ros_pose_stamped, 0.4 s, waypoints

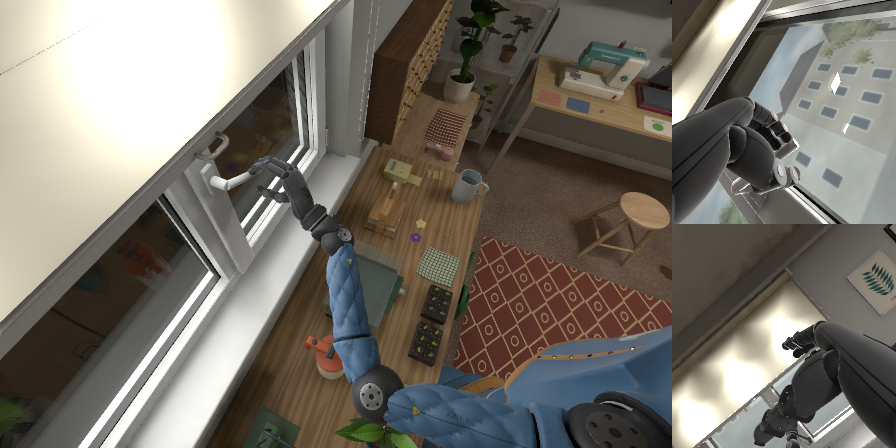R 383 -105 1860, -13 99 0, 94 12 31, 96, tips 17 -13 122, 29 106 124, 6 107 125, -18 107 121. L 681 570 1529, 62 76 -16, -48 21 -85, 33, tips 16 -24 124, 26 -74 125, 6 -74 126, -15 -71 121. Camera 182 591 2075, 51 -21 -84, -35 -94 2
right_pose: {position: {x: 0.3829, y: -0.1051, z: 1.8603}, orientation: {x: -0.376, y: -0.597, z: -0.547, w: 0.451}}
right_gripper: {position: 0.0960}
right_thumb: {thumb_x: 0.0168, thumb_y: -0.0127, thumb_z: 0.1219}
right_index: {index_x: 0.0291, index_y: 0.1059, index_z: 0.1235}
right_middle: {middle_x: 0.0056, middle_y: 0.1070, middle_z: 0.1246}
right_ring: {ring_x: -0.0180, ring_y: 0.1068, ring_z: 0.1211}
left_pose: {position: {x: 0.6811, y: 0.5703, z: 1.5287}, orientation: {x: -0.626, y: 0.436, z: -0.049, w: 0.645}}
left_gripper: {position: 0.0334}
left_thumb: {thumb_x: 0.0165, thumb_y: -0.0240, thumb_z: 0.1239}
left_index: {index_x: 0.0260, index_y: -0.0740, index_z: 0.1253}
left_middle: {middle_x: 0.0056, middle_y: -0.0739, middle_z: 0.1256}
left_ring: {ring_x: -0.0147, ring_y: -0.0707, ring_z: 0.1207}

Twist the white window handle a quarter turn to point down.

right_pose: {position: {x: 0.3844, y: -0.1015, z: 1.8603}, orientation: {x: -0.377, y: -0.598, z: -0.546, w: 0.450}}
left_pose: {position: {x: 0.6636, y: 0.6002, z: 1.4904}, orientation: {x: -0.578, y: 0.508, z: 0.086, w: 0.632}}
left_gripper: {position: 0.0129}
left_thumb: {thumb_x: 0.0166, thumb_y: -0.0241, thumb_z: 0.1239}
left_index: {index_x: 0.0238, index_y: -0.0510, index_z: 0.1191}
left_middle: {middle_x: 0.0056, middle_y: -0.0529, middle_z: 0.1180}
left_ring: {ring_x: -0.0137, ring_y: -0.0637, ring_z: 0.1197}
